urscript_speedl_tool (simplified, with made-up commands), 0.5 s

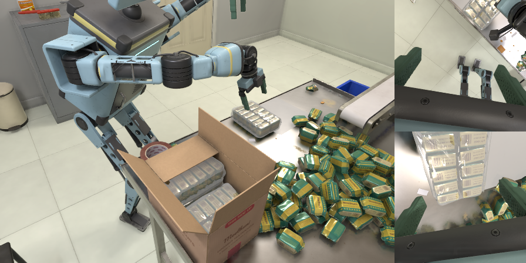R 249 607 985, 33 94 3, 68 -26 68, 110. L 169 307 1164, 13 99 -6, -42 0 -91, 110. Camera 751, 0 62 78, 100 0 0

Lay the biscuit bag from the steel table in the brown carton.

right: speedl(in_tool([0.024, -0.002, 0.134, -0.03, -0.02, -0.07]), a=5)
right: rq_move(0)
left: speedl(in_tool([0.000, 0.000, 0.000, 0.00, 0.00, 0.00]), a=5)
left: rq_move(0)
